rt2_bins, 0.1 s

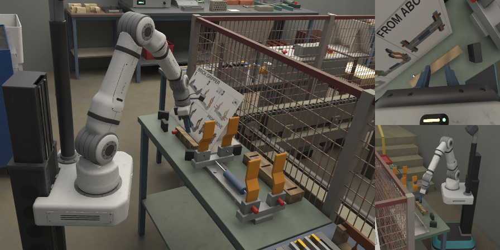R 405 358 918, 27 2 -96, -16 -99 -7, 32. Base. Camera 236 -1028 1657, 10 88 -46, 99 -7 9

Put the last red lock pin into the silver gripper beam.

0 117 138 126 125 127 155 180 128 128 128
